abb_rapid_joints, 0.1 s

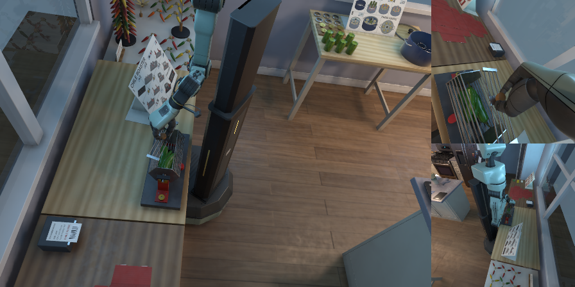R joints -113 -14 139 -27 -99 37, 22 335 265, 1 -3 -100, 42 90 -2, 9, tips 21 35 148, 21 73 150, 8 54 76, -13 52 68. Torso joints 824. Base. Camera -460 956 1352, 21 -54 -81, -83 -54 15
MoveAbsJ [-113.1,-13.8,138.7,-26.9,-99.0,37.3], vmax, fine, tool0;
g_MoveTo 9.3;
Set_thumb [20.7,35.4,148.5];
Set_index [20.9,73.4,150.0];
Set_middle [8.4,54.1,75.8];
Set_ring [-13.3,51.8,67.9];
Set_torso [823.5];
Set_base [0.0,0.0,0.0];

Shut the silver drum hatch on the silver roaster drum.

MoveAbsJ [-114.4,-15.9,137.9,-22.5,-91.8,31.6], vmax, fine, tool0;
g_MoveTo 0.0;
Set_thumb [24.3,62.6,139.3];
Set_index [25.2,47.3,139.9];
Set_middle [8.4,53.8,76.1];
Set_ring [-13.3,51.9,67.9];
